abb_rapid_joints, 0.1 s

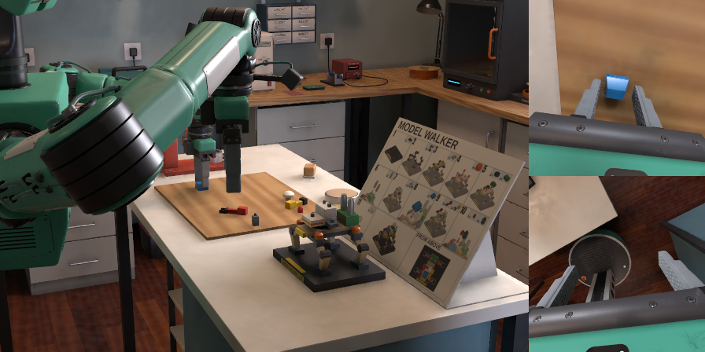R joints 132 66 -101 125 -59 102 -110, 397 -297 1111, 0 0 -100, -14 -99 0, 110. L joints 91 88 -101 100 88 -81 -157, 465 593 835, 0 0 -100, 18 -98 0, 44. Torso joints 548. Base. Camera 215 -1369 1425, 20 94 -28, 98 -21 -1
T_ROB_R: MoveAbsJ [132.3,65.5,-100.7,125.3,-59.5,102.4,-110.3], vmax, fine, tool0;
T_ROB_R: g_MoveTo 110.0;
T_ROB_L: MoveAbsJ [91.3,88.2,-100.8,100.2,88.3,-80.8,-157.2], vmax, fine, tool0;
T_ROB_L: g_MoveTo 43.8;
Set_torso [548.4];
Set_base [0.0,0.0,0.0];

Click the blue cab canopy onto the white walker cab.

T_ROB_L: MoveAbsJ [90.3,88.0,-101.3,100.0,88.0,-79.2,-157.2], vmax, fine, tool0;
